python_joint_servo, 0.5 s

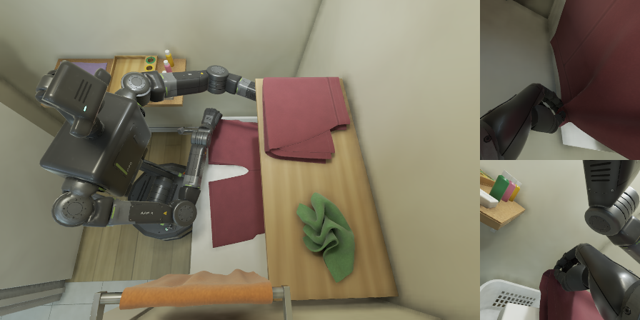R joints 60 -11 -87 87 46 -31 6, 273 351 40, -1 50 -87, -2 87 50, 0, tips 19 50 120, 22 59 126, 4 51 123, -13 51 122, -28 52 109. L joints 74 41 -63 56 81 -45 -59, 716 353 37, 39 28 -87, -58 82 1, 0, tips 17 -46 121, 20 -63 125, 5 -61 125, -12 -56 122, -28 -58 109. Torso joints 208. Base. Camera 529 -230 987, -7 38 -92, 97 23 3
right.servo_j([1.040, -0.195, -1.510, 1.525, 0.801, -0.547, 0.110])
right.gripper.move(0.000)
right.move_thumb(0.019, 0.050, 0.120)
right.move_index(0.022, 0.059, 0.126)
right.move_middle(0.004, 0.051, 0.123)
right.move_ring(-0.013, 0.051, 0.122)
right.move_little(-0.028, 0.052, 0.109)
left.servo_j([1.293, 0.717, -1.099, 0.972, 1.406, -0.783, -1.028])
left.gripper.move(0.000)
left.move_thumb(0.017, -0.046, 0.121)
left.move_index(0.020, -0.063, 0.125)
left.move_middle(0.005, -0.061, 0.125)
left.move_ring(-0.012, -0.056, 0.122)
left.move_little(-0.028, -0.058, 0.109)
torso.move(0.208)
base.move(0.000, 0.000, 0.000)

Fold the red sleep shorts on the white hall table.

right.servo_j([1.009, -0.220, -1.506, 1.495, 0.769, -0.515, 0.112])
right.move_thumb(0.020, 0.075, 0.105)
right.move_index(0.020, 0.037, 0.116)
right.move_middle(0.005, 0.046, 0.120)
left.servo_j([1.282, 0.738, -1.092, 0.983, 1.406, -0.774, -1.051])
left.move_thumb(0.020, -0.072, 0.106)
left.move_index(0.020, -0.040, 0.116)
left.move_middle(0.005, -0.051, 0.121)
left.move_ring(-0.012, -0.055, 0.122)
left.move_little(-0.028, -0.057, 0.109)
